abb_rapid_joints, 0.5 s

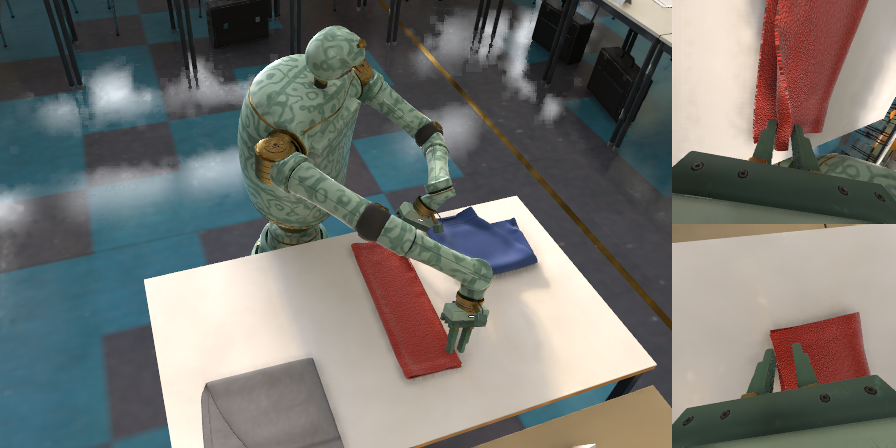R joints 97 15 -127 36 -111 87 -135, 663 -340 839, 4 -43 -90, -72 -64 27, 25. L joints 65 15 -73 91 119 -99 50, 379 -50 839, -41 -40 -82, -63 -53 57, 22. Torso joints 283. Base. Camera 727 -1301 2150, -29 65 -70, 90 44 4
T_ROB_R: MoveAbsJ [96.9,14.7,-127.5,36.2,-110.9,86.6,-134.6], vmax, fine, tool0;
T_ROB_R: g_MoveTo 24.6;
T_ROB_L: MoveAbsJ [65.3,14.5,-73.2,90.9,119.1,-99.0,50.5], vmax, fine, tool0;
T_ROB_L: g_MoveTo 22.1;
Set_torso [282.7];
Set_base [0.0,0.0,0.0];

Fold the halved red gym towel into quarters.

T_ROB_R: MoveAbsJ [99.8,21.2,-119.9,46.0,-114.3,83.0,-126.3], vmax, fine, tool0;
T_ROB_R: g_MoveTo 32.6;
T_ROB_L: MoveAbsJ [71.4,15.1,-77.6,94.3,114.5,-102.8,58.1], vmax, fine, tool0;
T_ROB_L: g_MoveTo 31.1;
Set_base [0.1,0.0,0.0];
